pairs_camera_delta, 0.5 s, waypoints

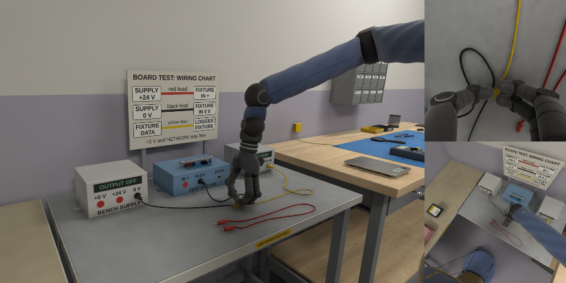R 89 205 979, -17 98 14, 56 21 -80, 3, tips 0 -13 158, 15 12 160, -15 12 160. Base. Camera 437, 3 -97 -23

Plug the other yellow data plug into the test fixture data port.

position x=+7 y=+5 z=-13 rotation rx=+0.2 ry=+1.6 rz=+0.1 grip=+1 thumb thumb_x=+0 thumb_y=+0 thumb_z=+0 index index_x=+0 index_y=+0 index_z=+0 middle middle_x=+0 middle_y=+1 middle_z=+1 | base forward=+0 left=+0 turn_left=+0.0
